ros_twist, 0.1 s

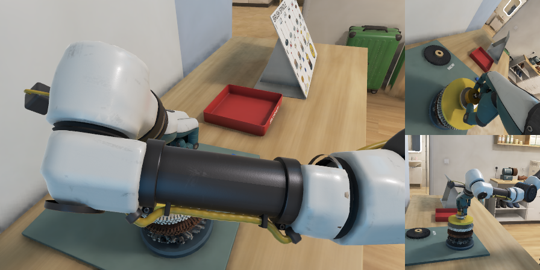R 569 -354 951, 0 0 -100, -26 -97 0, 20, tips 17 22 106, 17 70 107, 6 44 70, -10 40 63, -21 40 56. Base. Camera 484 -57 1250, 6 -78 -62, -100 -2 -6

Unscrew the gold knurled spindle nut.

twist: {linear: {x: 0.002, y: -0.007, z: 0.003}, angular: {x: 0.02, y: 0.00, z: 1.96}}
gripper: {position: 0.005}
thumb: {thumb_x: 0.000, thumb_y: 0.000, thumb_z: 0.000}
index: {index_x: 0.000, index_y: 0.000, index_z: 0.000}
middle: {middle_x: 0.000, middle_y: 0.000, middle_z: 0.000}
ring: {ring_x: 0.000, ring_y: 0.000, ring_z: -0.014}
little: {little_x: 0.000, little_y: 0.000, little_z: 0.000}
cmd_vel: {linear: {x: 0.000, y: 0.000}, angular: {z: 0.00}}
